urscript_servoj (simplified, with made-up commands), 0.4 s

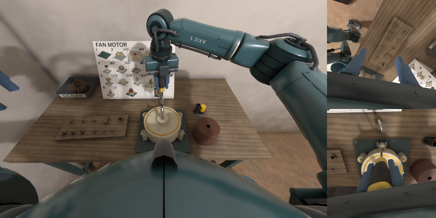R joints 92 10 -83 79 -90 98 -123, 483 8 191, 1 0 -100, 22 -97 0, 29. L joints 135 86 -103 119 -71 115 -33, 311 390 298, 1 0 -100, 94 34 1, 62. Torso joints 389. Base. Head 0 50. Camera 106 0 492, 64 0 -77, 0 -100 0
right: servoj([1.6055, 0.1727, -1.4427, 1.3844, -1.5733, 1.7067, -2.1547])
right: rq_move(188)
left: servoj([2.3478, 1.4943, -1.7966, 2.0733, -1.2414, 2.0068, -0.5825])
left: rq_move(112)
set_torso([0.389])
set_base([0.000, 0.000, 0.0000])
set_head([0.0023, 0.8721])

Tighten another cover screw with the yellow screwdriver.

right: servoj([1.5985, 0.1632, -1.4515, 1.3714, -1.5807, 1.7025, -1.5243])
right: rq_move(254)
left: servoj([2.3466, 1.4920, -1.7974, 2.0706, -1.2420, 2.0058, -0.5836])
set_base([0.000, 0.000, -0.0001])
